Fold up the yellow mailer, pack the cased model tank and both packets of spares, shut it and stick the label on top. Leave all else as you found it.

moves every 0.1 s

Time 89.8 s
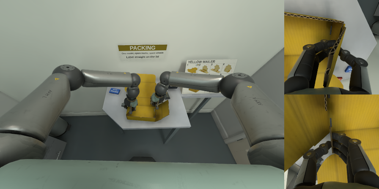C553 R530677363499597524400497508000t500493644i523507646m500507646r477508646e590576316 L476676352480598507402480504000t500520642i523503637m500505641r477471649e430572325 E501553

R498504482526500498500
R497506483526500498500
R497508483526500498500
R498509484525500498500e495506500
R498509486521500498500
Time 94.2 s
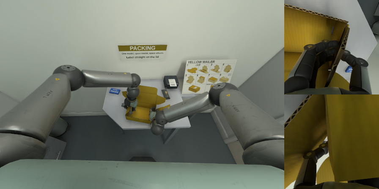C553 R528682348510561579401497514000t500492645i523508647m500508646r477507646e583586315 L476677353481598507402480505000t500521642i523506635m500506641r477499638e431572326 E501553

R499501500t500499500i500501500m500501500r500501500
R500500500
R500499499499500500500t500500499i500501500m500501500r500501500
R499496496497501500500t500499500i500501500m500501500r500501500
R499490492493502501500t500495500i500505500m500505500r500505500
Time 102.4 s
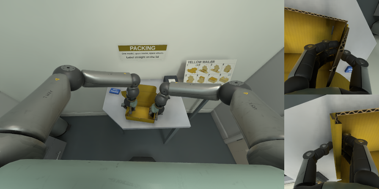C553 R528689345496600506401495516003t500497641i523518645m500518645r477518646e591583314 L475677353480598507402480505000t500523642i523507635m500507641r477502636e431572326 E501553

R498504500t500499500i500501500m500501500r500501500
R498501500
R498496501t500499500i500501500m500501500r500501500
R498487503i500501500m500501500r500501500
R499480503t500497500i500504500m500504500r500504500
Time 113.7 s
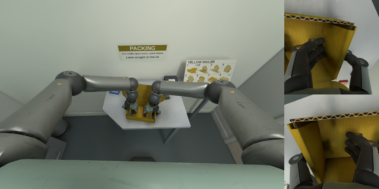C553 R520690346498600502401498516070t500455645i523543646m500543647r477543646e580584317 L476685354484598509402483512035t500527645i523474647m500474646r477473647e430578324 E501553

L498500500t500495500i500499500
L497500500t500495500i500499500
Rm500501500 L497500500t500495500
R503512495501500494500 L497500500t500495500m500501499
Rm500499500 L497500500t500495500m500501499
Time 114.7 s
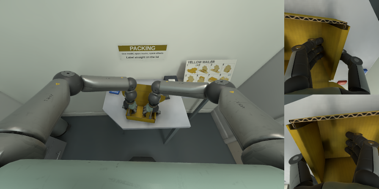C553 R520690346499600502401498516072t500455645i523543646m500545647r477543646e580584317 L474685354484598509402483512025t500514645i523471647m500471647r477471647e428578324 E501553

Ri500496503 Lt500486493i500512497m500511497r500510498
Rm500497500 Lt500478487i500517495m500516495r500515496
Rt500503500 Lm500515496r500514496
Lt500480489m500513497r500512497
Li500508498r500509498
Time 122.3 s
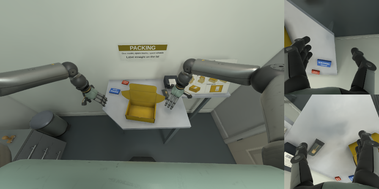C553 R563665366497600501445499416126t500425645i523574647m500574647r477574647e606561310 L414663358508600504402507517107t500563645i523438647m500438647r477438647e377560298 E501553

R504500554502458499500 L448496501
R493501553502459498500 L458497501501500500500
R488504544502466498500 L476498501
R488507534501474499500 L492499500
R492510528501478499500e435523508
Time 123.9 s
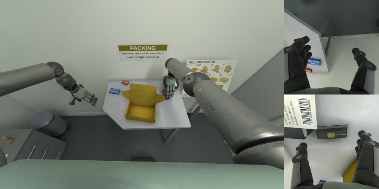C553 R557674397499600501518501402126t500424645i523574647m500574647r477574647e555578320 L400662359508599506402507517110t500565645i523437647m500437647r477437647e372559292 E501553

hold
hold
hold
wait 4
R502498494
R502497494
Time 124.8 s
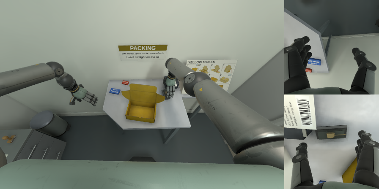C553 R557674397499600501518501402126t500424645i523574647m500574647r477574647e556577321 L400662359508599506402507517110t500565645i523437647m500437647r477437647e372559292 E501553

hold
R501498496
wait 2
Re497505498
Re493509497
R501499496e491512496
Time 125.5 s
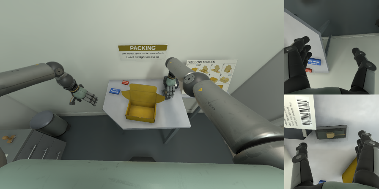C553 R557674397499600501518502402126t500424645i523574647m500574647r477574647e554579320 L400662359508599506402507517110t500565645i523437647m500437647r477437647e372559292 E501553

R501501496e492513495
R500508498503501501500e495511496
R499517500506501501500e500510496
R501524500505501500500e509506499
R501525498503500500500e514503500 L502499499
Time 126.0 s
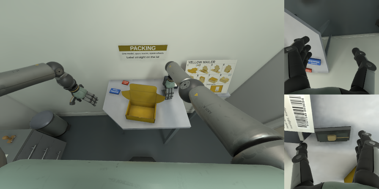C553 R557681398498600507517507402126t500424645i523574647m500574647r477574647e553584318 L400662359508599506402507517110t500565645i523437647m500437647r477437647e372559292 E501553

R501521496e514500501
R500515495e511498501
R501507495e507499501
Re502501500
Re499503498
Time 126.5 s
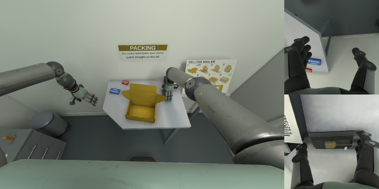C553 R557688397498600508517508402126t500424645i523574647m500574647r477574647e558583319 L400662359508599506402507517110t500565645i523437647m500437647r477437647e372559292 E501553

hold
Rt500502500i500499500m500498500r500499500
Rt500505500i500495500m500495500r500495500
Rm500495500
Rt500504500i500495500m500496500r500496500
Rt500503500i500495500m500496500r500496500
Rt500503500i500495500m500496500
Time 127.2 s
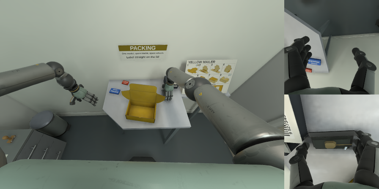C553 R557688397498600508517508402119t500430646i523567647m500567647r477566647e558583319 L400662359508599506402507517110t500565645i523437647m500437647r477437647e372559292 E501553

Rt500503500i500495500m500496500r500497500
Rt500503499i500495500m500496499r500497499
Rt500498499i500495500m500501499r500497499
Rt500498500i500500501m500501500r500500499
Rt500504502i500498501m500498501r500500501
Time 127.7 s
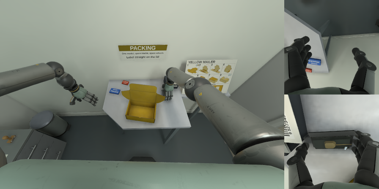C553 R557688397498600508517508402119t500429645i523565646m500566646r477564646e558583319 L400662359508599506402507517110t500565645i523437647m500437647r477437647e372559292 E501553

Rt500510502i500497501m500495501r500498501
Rt500513503i500494501m500493502r500495502
Rm500494501
Rt500510502i500492501m500492501r500494501
hold
R501498497i500493501m500493501r500495501
hold
R501498497
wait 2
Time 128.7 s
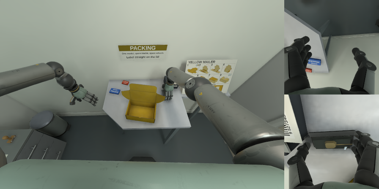C553 R557688397498600508517508402113t500433645i523564646m500564646r477563647e558583319 L400662359508599506402507517110t500565645i523437647m500437647r477437647e372559292 E501553

R501490492501501500500e509491503
R500480487e526476507
R499465485e542463507
R499456481
R500454474500504501500
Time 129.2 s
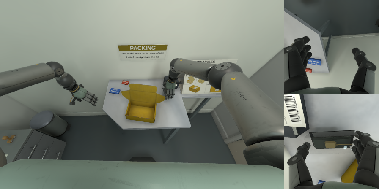C553 R556674390498600509515509402113t500433645i523564646m500564646r477563647e576568321 L400662359508599506402507517110t500565645i523437647m500437647r477437647e372559291 E501553

R501461465500511501500
R503475453499519501500
R504489443499525501500
R505497438499529501500
R504499436499530501500e535502480
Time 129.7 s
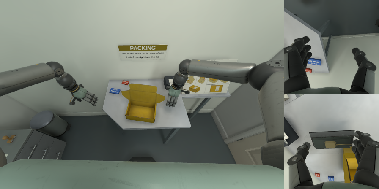C553 R558665363501600510473510404113t500433645i523564646m500564646r477563647e603559312 L400662359508599506402507517110t500565645i523437647m500437647r477437647e372559292 E501553

R504499436499530501500e528502482
R502498438500530500500e522499485
R494499447499530500500e508502494
R484499459499530501500e497505502
R466500478499529501500
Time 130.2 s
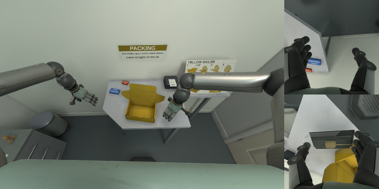C553 R553665337505599509426510433113t500433645i523564646m500564646r477563647e612561306 L400662360508599506402507517110t500565645i523437647m500437647r477437647e371559292 E501553

R449499496499529501500e454504529
R440500505499529501500e438496534
R439499508499529500500e433493530
R438499508500530500500e431494524
R440499508500529501500e435503516
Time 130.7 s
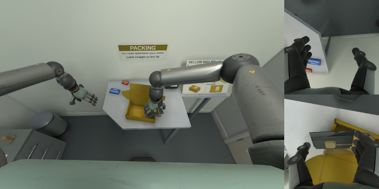C553 R522664340509599506402510481113t500433645i523564646m500564646r477563647e582559321 L400662359508599506402507517110t500565645i523437647m500437647r477437647e372559292 E501553

R445504507500527501500e441505509
R452513508500523501500e442507505
R466528511501514501500e455518500
R480540512501506501500e467532496
R491541510e477533494
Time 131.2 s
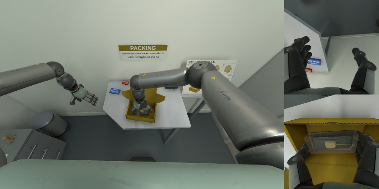C553 R502679346510600503401509510113t500433645i523564646m500564646r477563647e556567323 L400662359508599506402507517110t500565645i523437647m500437647r477437647e372559292 E501553

R497534507
R501522504
R501514502
R501506501500500500500
hold
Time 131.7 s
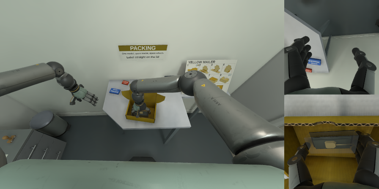C553 R501688349509600503401509510113t500433645i523564646m500564646r477563647e551576321 L400662359508599506402507517110t500565645i523437647m500437647r477437647e372559292 E501553

hold
hold
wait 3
R501499501
hold
hold
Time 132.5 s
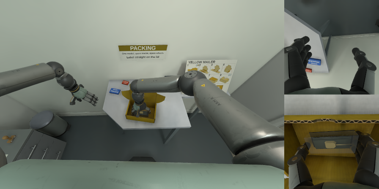C553 R501688349509600503401509510113t500433645i523564646m500564646r477563647e551576321 L400662359508599506402507517110t500565645i523437647m500437647r477437647e372559292 E501553

hold
Rt500506501i500495501m500495501r500497500
R501498499t500501500i500499500m500499500r500499500
R501499499t500499500i500501500m500501500r500501500
hold
R501495498i500501500m500501500r500501500
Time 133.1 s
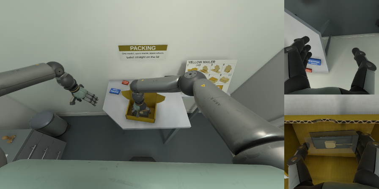C553 R501688349509600503401509510117t500431645i523566646m500566646r477565647e551576321 L400662359508599506402507517110t500565645i523437647m500437647r477437647e372559292 E501553

R501488497t500499500i500501500m500501500r500501500
R502477495t500497500i500504500m500504500r500504500
R504467492t500494500i500508500m500506500r500507500
R507458490501499500500t500494500m500505501r500506500
R514454488501497501500m500504500r500505500
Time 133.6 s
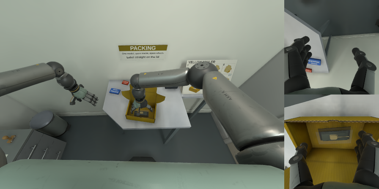C553 R503672346509600504401508508126t500425645i523574646m500573646r477572647e557568323 L400662359508599506402507517110t500565645i523437647m500437647r477437647e372559292 E501553

R528462484502492502500e540471503
R543474482503488504500m500501500
R552485481504484505500
R557489480504481505500
R557491479505481505500
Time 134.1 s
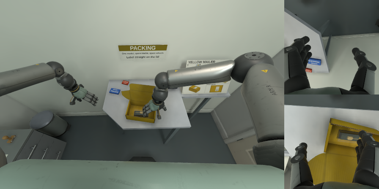C553 R527661336499599512402501481126t500424645i523574646m500574646r477574647e589557319 L400662359508599506402507517110t500565645i523437647m500437647r477437647e372559292 E501553

R557491479505481506500e575490464
R557491480505481506500e574490455
R555491481505481505500
R548492483504484505500
R537494487503488504500
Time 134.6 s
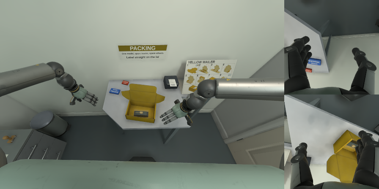C553 R554657327483597517413494451126t500424645i523574646m500574646r477574647e626553293 L400662360508599506402507517110t500565645i523437647m500437647r477437647e371559292 E501553

R521497493502493502500
hold
hold
hold
hold
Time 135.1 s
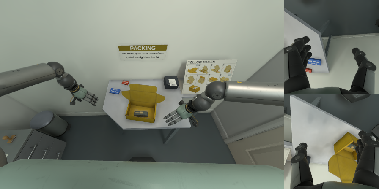C553 R557657325482597518415494447126t500424645i523574646m500574646r477574647e632554285 L400662359508599505402507517110t500565645i523437647m500437647r477437647e372559292 E501553

R501499498
hold
R501499498
hold
hold
hold
